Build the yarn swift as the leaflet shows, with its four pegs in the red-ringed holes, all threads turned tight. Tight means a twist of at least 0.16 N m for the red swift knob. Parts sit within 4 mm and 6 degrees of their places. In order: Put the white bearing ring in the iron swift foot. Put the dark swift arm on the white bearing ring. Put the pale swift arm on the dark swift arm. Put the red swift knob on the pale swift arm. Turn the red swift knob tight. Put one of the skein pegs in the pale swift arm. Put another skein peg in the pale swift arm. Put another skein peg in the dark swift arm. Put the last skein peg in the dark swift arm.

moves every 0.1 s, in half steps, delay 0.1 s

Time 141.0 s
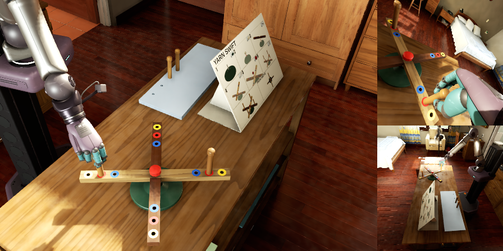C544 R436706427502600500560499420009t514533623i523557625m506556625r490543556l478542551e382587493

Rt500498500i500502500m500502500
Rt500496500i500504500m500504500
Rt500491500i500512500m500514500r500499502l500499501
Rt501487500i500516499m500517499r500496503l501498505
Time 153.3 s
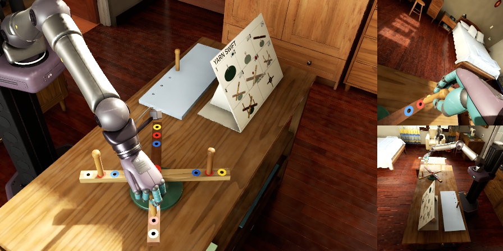C544 R479694387501600500564499423011t514533624i524558625m506559625r490543556l478542551e409618476

hold
hold
R499496506
hold
hold
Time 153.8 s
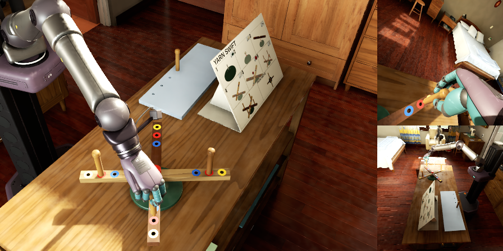C544 R479694387501600500564499423010t514533624i524558625m506559625r490543556l478542551e409618476

hold
hold
R496508501
R495520503
R495528503
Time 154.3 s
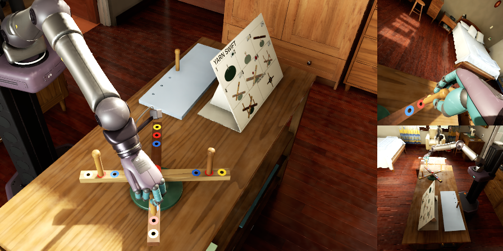C544 R479695388501600500564499423010t514533624i524558625m506559625r490543556l478542551e409617477

R497526504498500500500t501509498
R498524502
R498522502
R498520502
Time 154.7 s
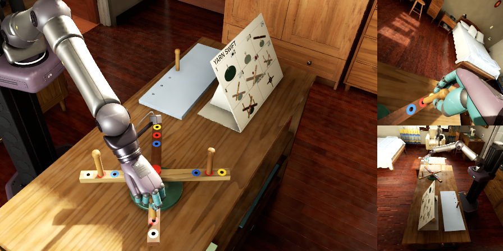C544 R478700388501600499564499423011t515533624i524558625m506559625r490543556l478542551e409618476

R498516502
R498510502
hold
hold
